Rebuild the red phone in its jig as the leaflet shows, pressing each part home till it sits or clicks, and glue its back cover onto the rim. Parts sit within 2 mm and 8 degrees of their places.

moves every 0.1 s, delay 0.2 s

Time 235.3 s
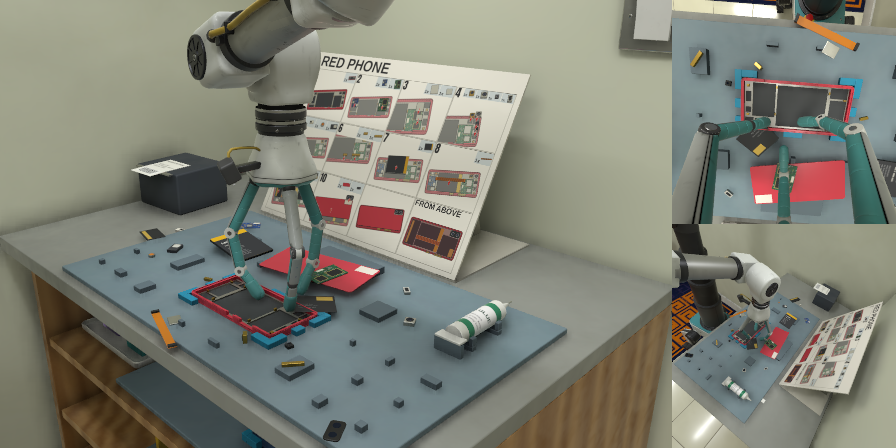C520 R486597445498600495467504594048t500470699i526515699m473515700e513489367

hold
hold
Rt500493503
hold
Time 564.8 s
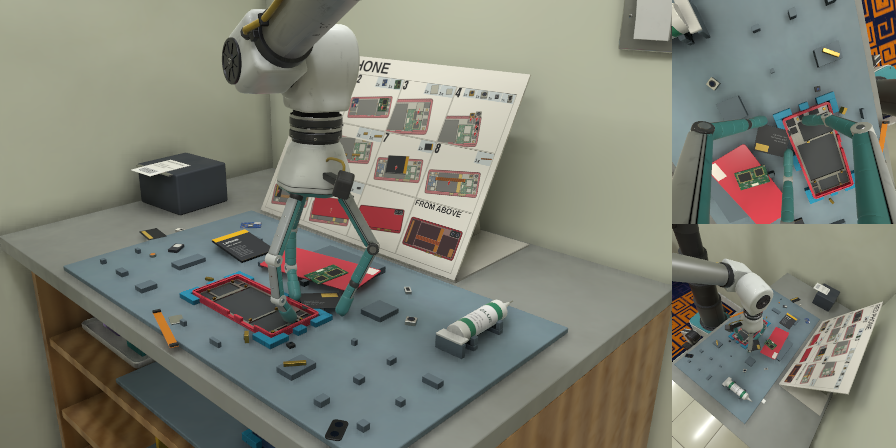C520 R495598437496600495401497511060t500465698i532519698m472524698e516478364

hold
hold
hold
hold
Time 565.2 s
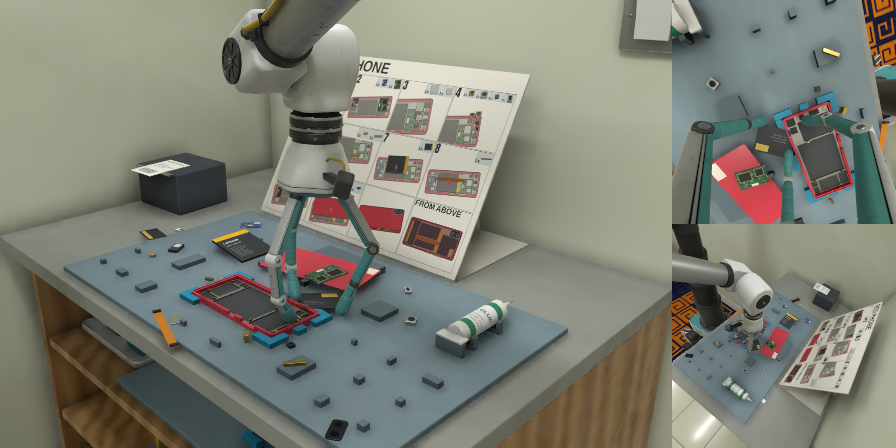C520 R495598437496600495401497511060t500465698i532519698m472524698e516478364

hold
hold
hold
hold
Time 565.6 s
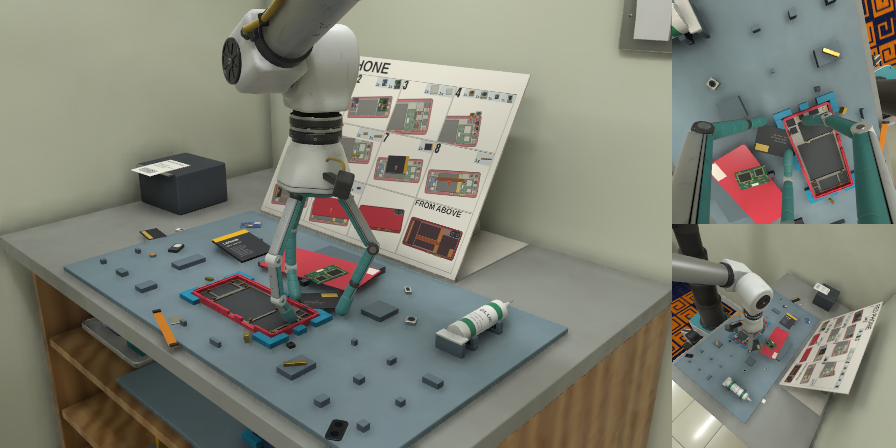C520 R495598437496600495401497511060t500465698i532519698m472524698e516478364

hold
hold
hold
hold
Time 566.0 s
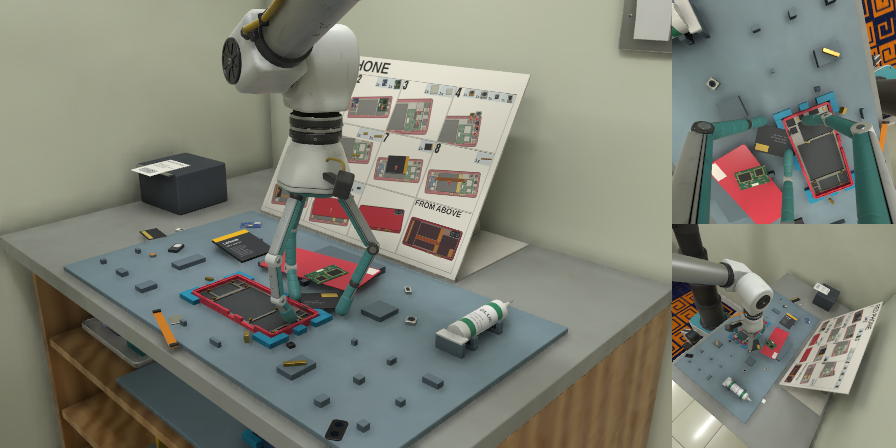C520 R495598437496600495401497511060t500465698i532519698m472524698e516478364

hold
hold
hold
hold
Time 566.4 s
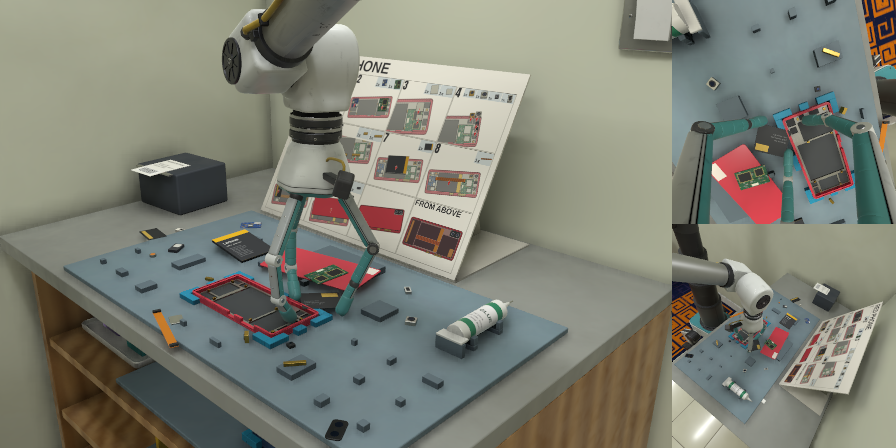C520 R495598437496600495401497511060t500465698i532519698m472524698e516478364

hold
hold
hold
hold
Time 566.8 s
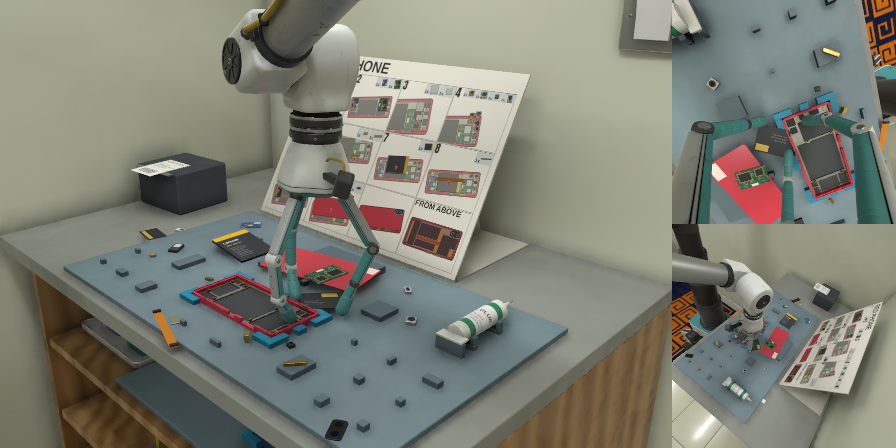C520 R495598437496600495401497511060t500465698i532519698m472524698e516478364

hold
hold
hold
hold
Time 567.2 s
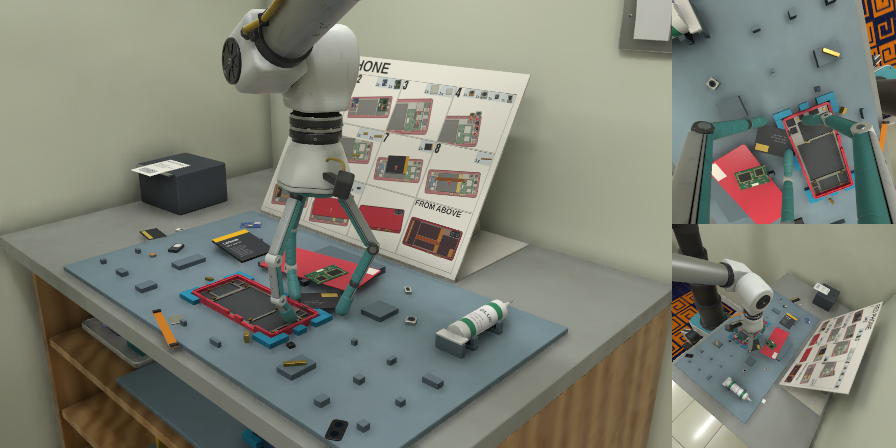C520 R495598437496600495401497511060t500465698i532519698m472524698e516478364

hold
hold
hold
hold
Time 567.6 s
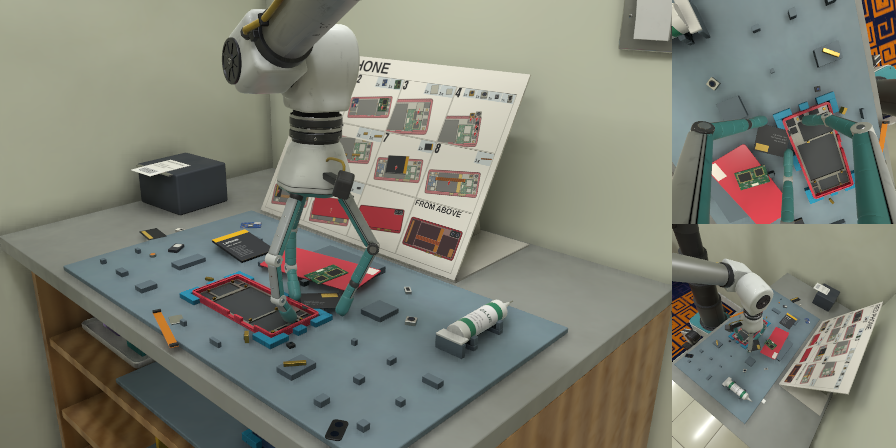C520 R495598437496600495401497511060t500465698i532519698m472524698e516478364

hold
hold
hold
hold
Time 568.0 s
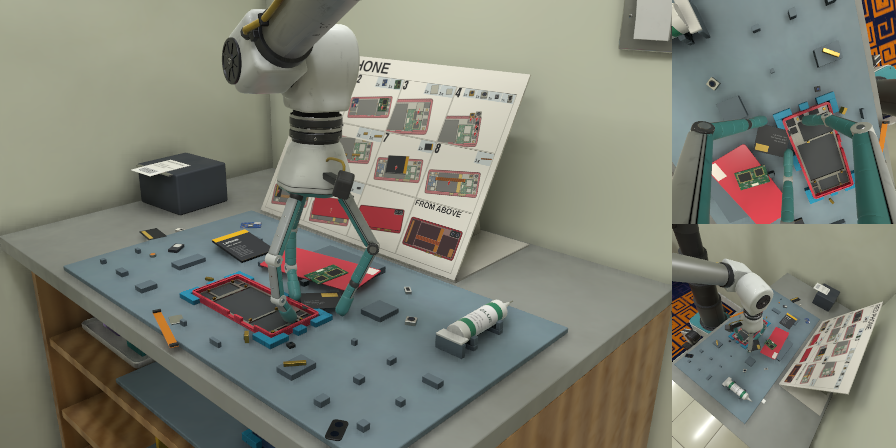C520 R495598437496600495401497511060t500465698i532519698m472524698e516478364

hold
hold
hold
hold
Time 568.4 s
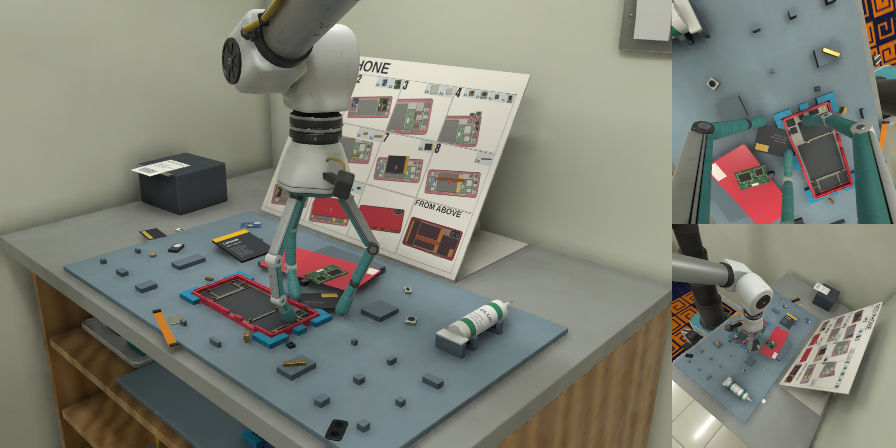C520 R495598437496600495401497511060t500465698i532519698m472524698e516478364

hold
hold
hold
hold
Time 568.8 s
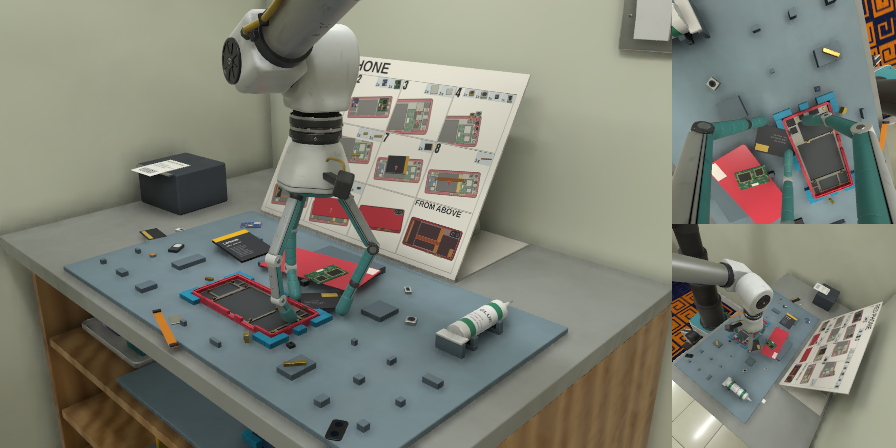C520 R495598437496600495401497511060t500465698i532519698m472524698e516478364

hold
hold
hold
hold
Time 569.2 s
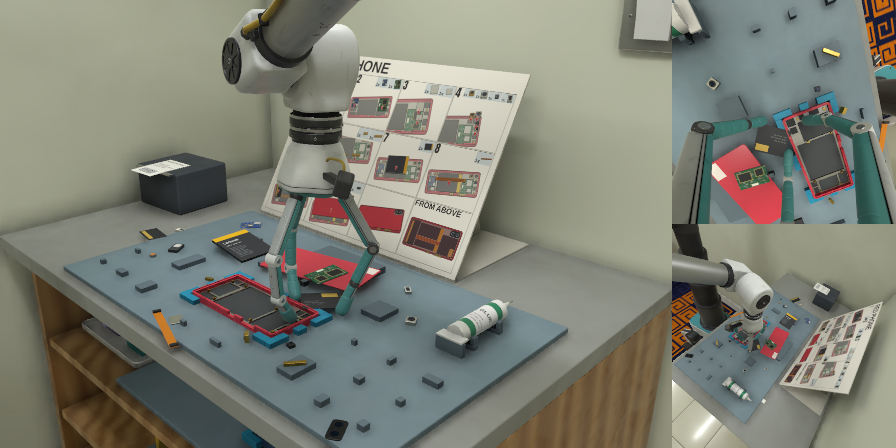C520 R495598437496600495401497511060t500465698i532519698m472524698e516478364

hold
hold
hold
hold
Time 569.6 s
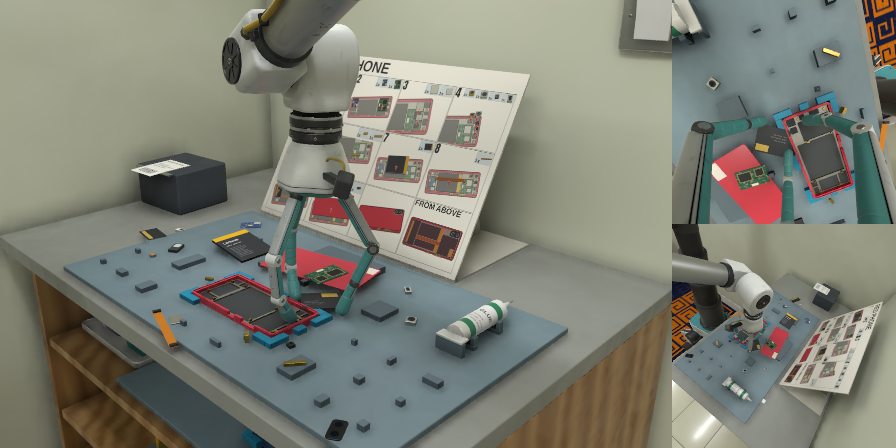C520 R495598438496600495401497511060t500465698i532519698m472524698e516478364

hold
hold
hold
hold
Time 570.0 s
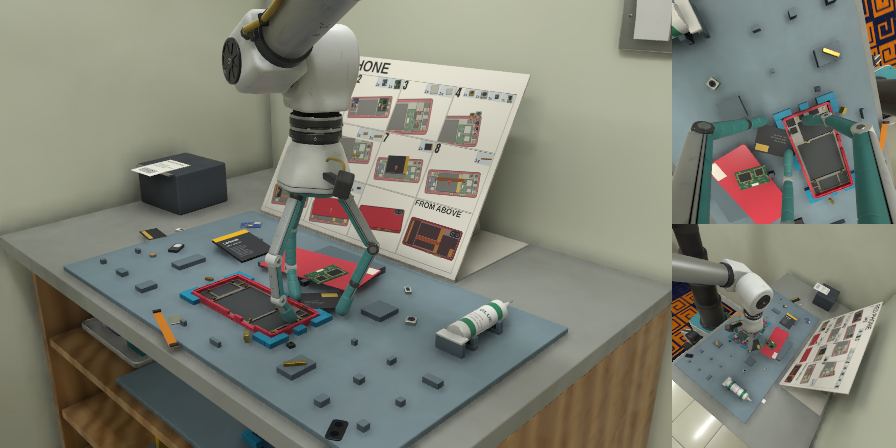C520 R495598438496600495401497511060t500465698i532519698m472524698e516478364

hold
hold
hold
hold
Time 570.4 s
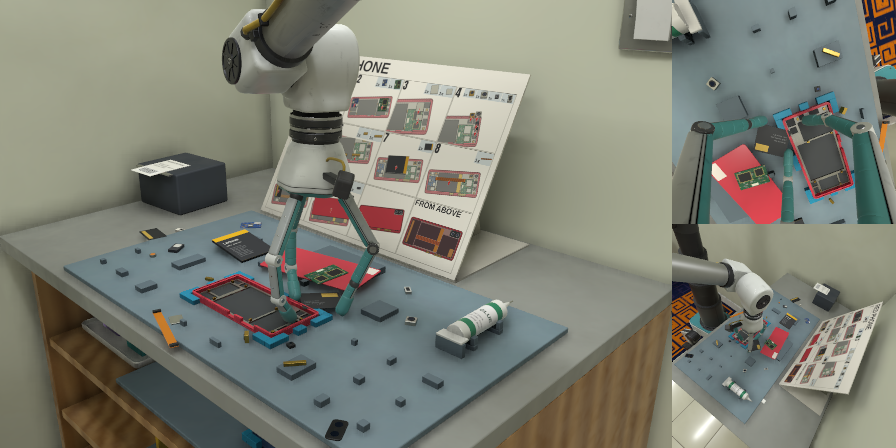C520 R495598438496600495401497511060t500465698i532519698m472524698e516478364

hold
hold
hold
hold
